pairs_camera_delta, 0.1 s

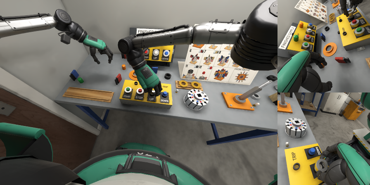R 68 -17 451, 16 47 87, 57 67 -47, 30, tips 15 25 124, 24 71 125, 6 70 125, -10 43 56, -22 42 51. L -201 -181 533, 1 58 82, -97 19 -12, 46, tips 15 -16 124, 24 -77 126, 6 -77 126, -10 -40 66, -21 -39 60. Base. Head 9 49. Camera 465, -2 -57 -82

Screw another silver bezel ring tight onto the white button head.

R: position x=+0 y=+6 z=+9 grip=-15 thumb thumb_x=+2 thumb_y=+16 thumb_z=-4 index index_x=-1 index_y=-8 index_z=-2 middle middle_x=+0 middle_y=-7 middle_z=-2 ring ring_x=+0 ring_y=+0 ring_z=+0 little little_x=+0 little_y=+0 little_z=+0 | L: position x=+0 y=+0 z=+0 grip=-1 thumb thumb_x=+1 thumb_y=+0 thumb_z=+0 index index_x=+0 index_y=+0 index_z=+0 middle middle_x=+0 middle_y=+1 middle_z=+0 ring ring_x=+0 ring_y=+0 ring_z=+0 little little_x=+1 little_y=+0 little_z=+0 | base forward=+0 left=+0 turn_left=+0.0 | head pan=-0.1 tilt=-0.1
